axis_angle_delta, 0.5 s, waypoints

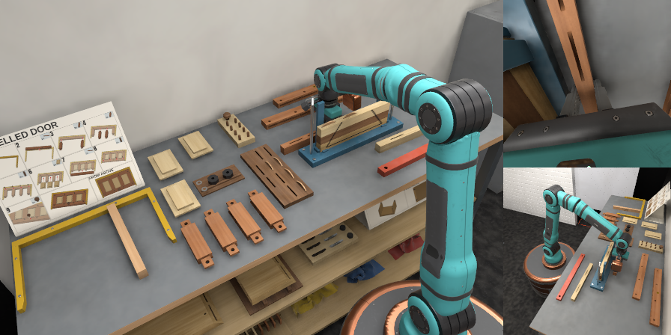R 739 -4 18, 0 0 -100, 99 13 0, 26. Base. Camera -309 616 915, 72 -22 -66, -35 -93 -8

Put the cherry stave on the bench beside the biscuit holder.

position: 0.6 1.6 4.3; rotation: 0.04 -0.10 0.99 4.0; gripper: 0.0
